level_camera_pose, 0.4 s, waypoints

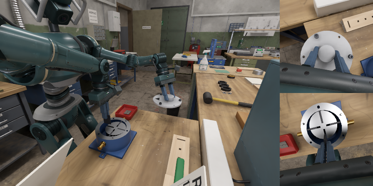R -145 313 473, 2 100 -1, -35 0 -94, 4. L 159 301 629, 27 89 -37, -78 -2 -62, 43. Base. Camera 443, 0 40 91, 100 0 0
R464578368502600499465500406004 L540575407527589463422498438043 B500500500

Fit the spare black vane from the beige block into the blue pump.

R461579369500600499465499406000 L540575407527589463422498438033
